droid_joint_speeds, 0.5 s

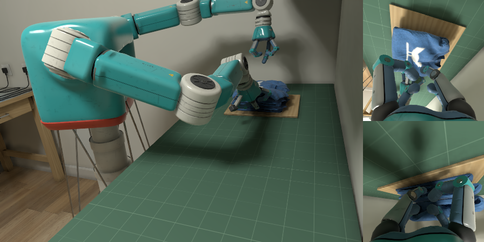R joints 64 25 -60 86 50 -61 -14, 559 10 36, 42 42 -80, 0 89 46, 5, tips 0 0 123, 20 0 91, 0 19 91, -19 0 91. L joints 99 27 -89 35 -62 86 61, 623 140 170, -5 -18 -98, 82 55 -14, 5, tips 0 -1 123, 19 0 91, 0 -19 91, -19 0 91. Torso joints 378. Base. Camera 305 -949 393, -2 93 -37, 99 -2 -11

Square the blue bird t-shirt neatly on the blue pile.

[0.02, -0.05, 0.00, -0.07, 0.00, 0.01, -0.01, 0.95, 0.000, -0.002, 0.000, 0.000, 0.000, 0.000, 0.000, 0.000, 0.000, 0.000, 0.000, 0.000, 0.00, 0.00, 0.00, 0.00, 0.00, 0.00, 0.00, 0.96, 0.000, 0.000, 0.000, 0.000, 0.000, 0.000, 0.000, 0.000, 0.000, 0.000, 0.000, 0.000, 0.000, 0.000, 0.000, 0.000]
